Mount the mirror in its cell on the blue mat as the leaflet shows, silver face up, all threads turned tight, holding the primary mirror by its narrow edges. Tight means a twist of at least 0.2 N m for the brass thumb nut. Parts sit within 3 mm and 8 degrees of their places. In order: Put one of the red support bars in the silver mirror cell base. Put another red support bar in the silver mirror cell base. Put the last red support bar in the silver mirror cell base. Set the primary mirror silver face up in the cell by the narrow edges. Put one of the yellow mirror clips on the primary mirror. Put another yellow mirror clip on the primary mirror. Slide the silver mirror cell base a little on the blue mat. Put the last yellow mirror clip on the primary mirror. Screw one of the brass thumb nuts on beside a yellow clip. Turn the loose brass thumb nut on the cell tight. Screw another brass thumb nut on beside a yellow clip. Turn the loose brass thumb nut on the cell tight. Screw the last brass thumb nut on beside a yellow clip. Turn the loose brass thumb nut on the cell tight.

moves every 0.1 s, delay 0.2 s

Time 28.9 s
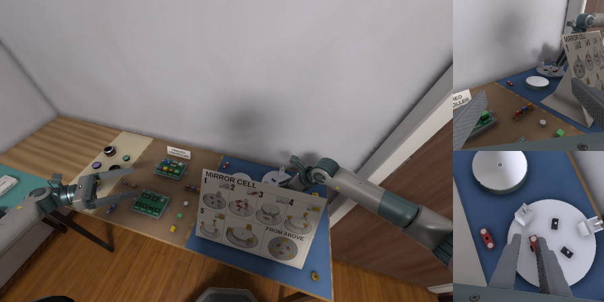C548 R558685362474591531579501562024e632617280 L415650346591516539542478412128e355614238

R487509486472555493500
R481512480475547496511
R473516472483531498500
R470521469491516499508
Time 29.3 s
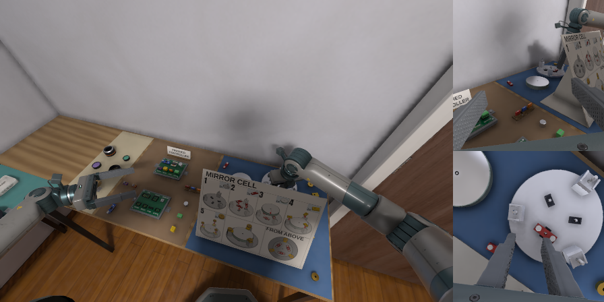C548 R555688359498599511600501505050e613624291 L415650346591516539542478412128e355614238

R475524474497505500500
R482526480
hold
R502498500500500500500
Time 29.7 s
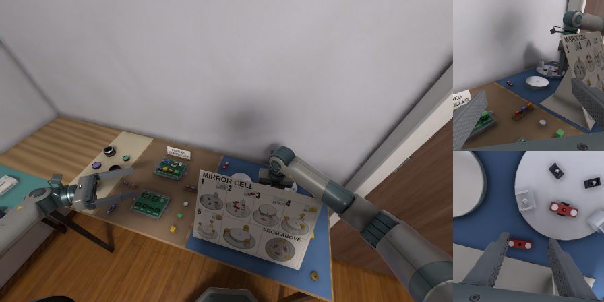C548 R547693353500600502599500484059e606629291 L415650346591516539542478412128e355615239

hold
R504494501
hold
hold
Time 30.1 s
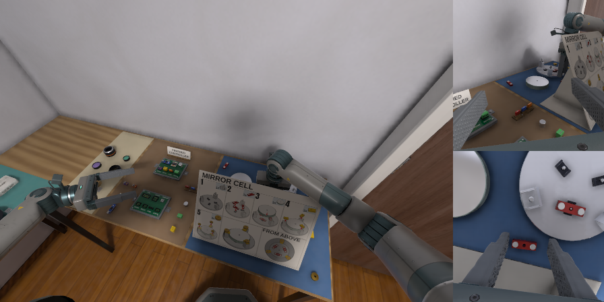C548 R548692354500600503599500484059e607628292 L415650347591516539542478412128e356615239

R501500500500500500500
Re503496503 L501499500
Re505493505
Re506491506
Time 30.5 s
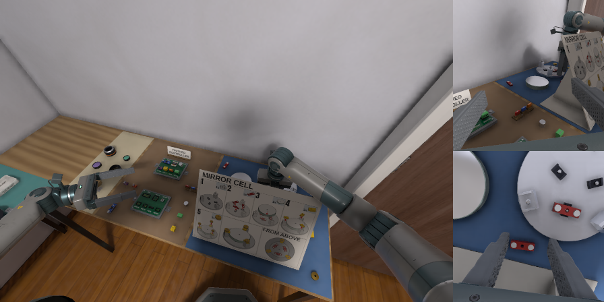C548 R548692355500600503599500484059e607628293 L415650347591516539542478412128e355615239

hold
hold
hold
hold
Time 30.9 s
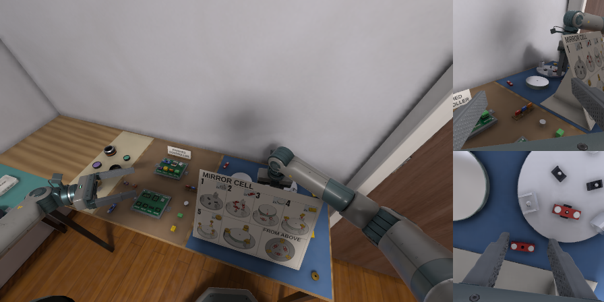C548 R548692355501600503599500484059e609625294 L415650347591516539542478412128e355614239

R501499499
Re505491507
Re510481514
Re515472519
Re515467522
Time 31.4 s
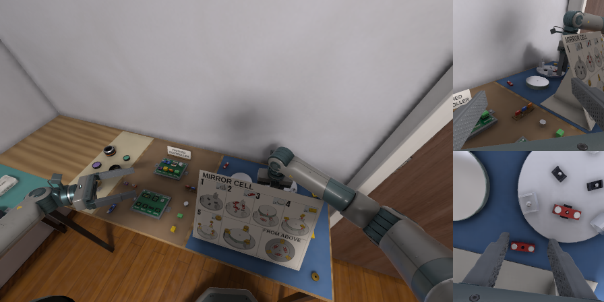C548 R548692354500600503599500484059e611623295 L415649346591516539542478412128e355614238

Re513465522
Re511465522
Re508465522
R501500499e506465522
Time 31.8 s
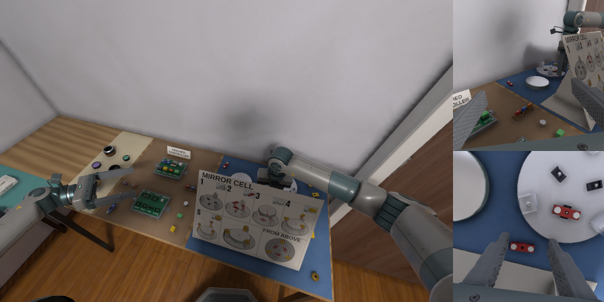C548 R548692354501600503599500484059e615612302 L415649346591516539542478412128e355614238

Re504464522
Re502464522
Re500464522
Re497464522
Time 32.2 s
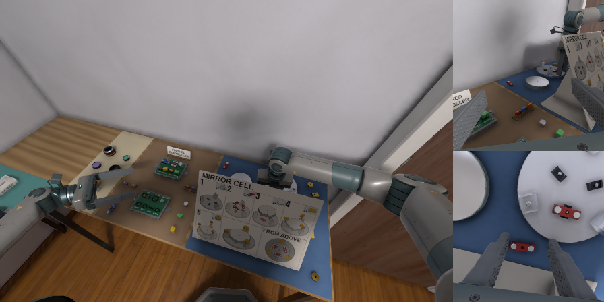C548 R548692354501600503599500484059e617601309 L415650346591516539542478412128e355614238

Re495464522
Re492464522
Re491468519
R501499499
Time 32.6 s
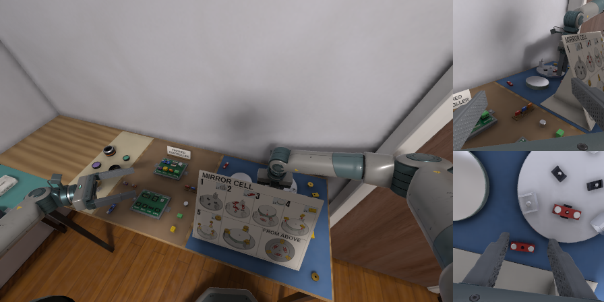C548 R548692354501600503599500484059e616589316 L415649346591516539542478412128e355614238

hold
hold
hold
hold
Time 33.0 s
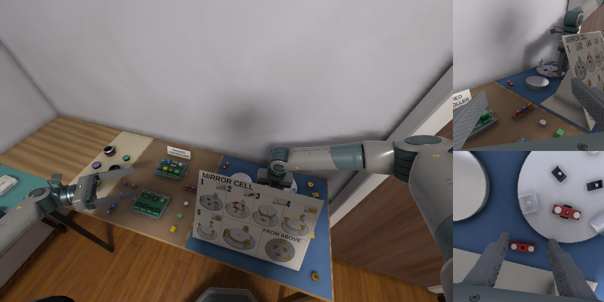C548 R548692354500600503599500484059e615584319 L415650346591516539542478412128e355614238

R498505494499500500500
R495511489498499500500e493506502
R493516485
R493516485498499500500
hold
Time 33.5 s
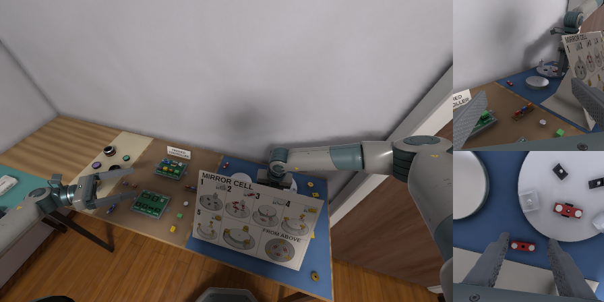C548 R547694352500600501599500484059e613585319 L415650346591516539542478412128e355614238

R498505494
hold
hold
R501500499
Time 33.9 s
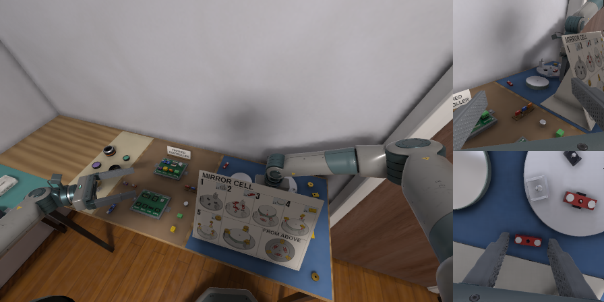C548 R545697349501600500599499485059e612587319 L415649346591516539542478412128e355614238

hold
hold
hold
R502499500
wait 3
R501500499
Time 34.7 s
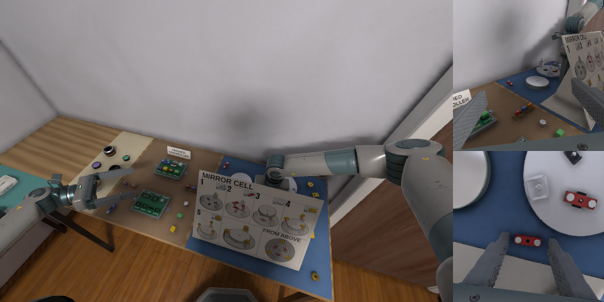C548 R545698349501600500599499485059e612587319 L415650346591516539542478412128e355614238

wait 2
R500503499500501501500
R499506498
R499509498
R500509498
hold
